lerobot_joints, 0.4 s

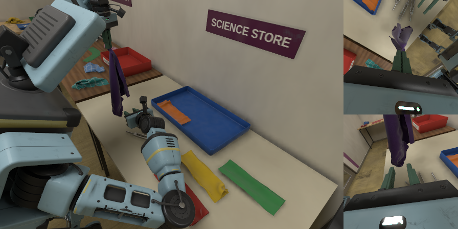R joints 86 44 -64 120 98 -34 -30, 448 6 175, 9 95 -30, 100 -9 0, 32. L joints 155 31 -85 83 120 -115 -9, 471 171 431, 0 0 -100, -94 -34 0, 2. Torso joints 367. Base. Camera 119 -638 714, 53 58 -62, 75 -66 2
{"right_j1.pos": 85.7, "right_j2.pos": 43.7, "right_j3.pos": -64.1, "right_j4.pos": 119.9, "right_j5.pos": 98.2, "right_j6.pos": -34.0, "right_j7.pos": -29.7, "right_grip.pos": 29, "left_j1.pos": 155.4, "left_j2.pos": 30.7, "left_j3.pos": -84.9, "left_j4.pos": 83.3, "left_j5.pos": 119.9, "left_j6.pos": -114.8, "left_j7.pos": -9.4, "left_grip.pos": 1, "t1.pos": 367.1, "forward.pos": 0.0, "left.pos": 0.0, "turn_left.pos": 0.0}

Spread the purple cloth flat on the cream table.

{"right_j1.pos": 85.5, "right_j2.pos": 43.7, "right_j3.pos": -64.1, "right_j4.pos": 119.9, "right_j5.pos": 98.2, "right_j6.pos": -34.0, "right_j7.pos": -29.8, "right_grip.pos": 29, "left_j1.pos": 155.4, "left_j2.pos": 31.0, "left_j3.pos": -85.1, "left_j4.pos": 83.4, "left_j5.pos": 119.9, "left_j6.pos": -114.8, "left_j7.pos": -22.9, "left_grip.pos": 0, "t1.pos": 368.0, "forward.pos": 0.0, "left.pos": 0.0, "turn_left.pos": 0.0}
